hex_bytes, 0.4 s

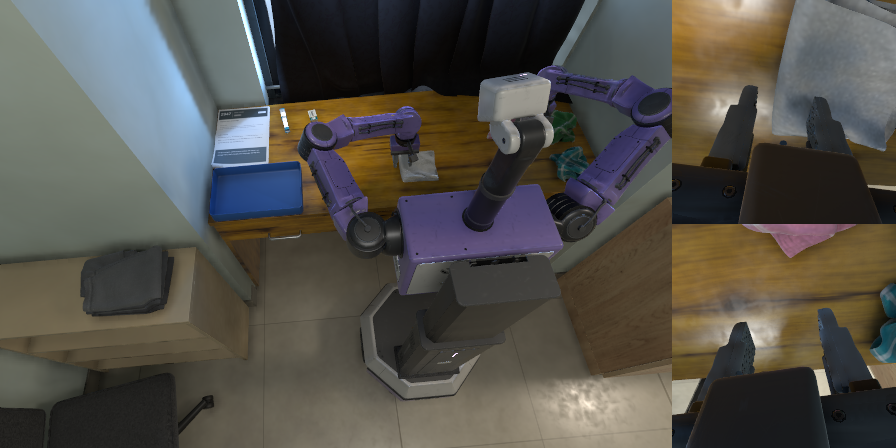R 600 1037 907, 0 100 0, 99 0 17, 54. L 190 1129 848, 4 100 0, 100 -4 3, 42. Base. Camera 1179, -4 88 47, 100 4 0

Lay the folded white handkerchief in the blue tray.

8008008008008008006DB8227E98F67EE7FF8078CB800800800
